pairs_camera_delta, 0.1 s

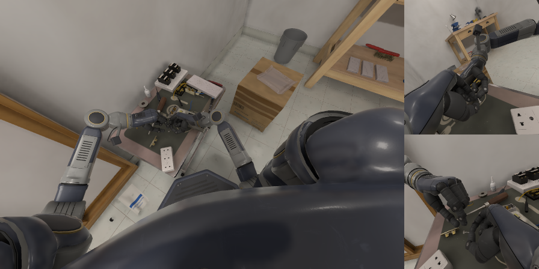R -144 -19 634, -69 65 33, -58 -76 29, 0, tips 18 41 106, 19 54 108, 7 43 68, -10 41 60, -21 40 54. L -167 -28 602, 47 37 80, -77 61 18, 4, tips 15 -33 124, 16 -61 126, 7 -44 74, -10 -41 66, -21 -39 60. Camera 1083, 0 -44 -90

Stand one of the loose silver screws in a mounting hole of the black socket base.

R: position x=-12 y=+1 z=+1 rotation rx=-7.7 ry=-2.5 rz=+8.0 thumb thumb_x=+0 thumb_y=+1 thumb_z=-1 index index_x=+0 index_y=-1 index_z=-1 middle middle_x=+0 middle_y=+0 middle_z=+0 ring ring_x=+0 ring_y=+0 ring_z=+0 little little_x=+0 little_y=+0 little_z=-1 | L: grip=+1 thumb thumb_x=+0 thumb_y=+0 thumb_z=+0 index index_x=+0 index_y=+0 index_z=+0 middle middle_x=+0 middle_y=+0 middle_z=+0 little little_x=+0 little_y=+0 little_z=+0
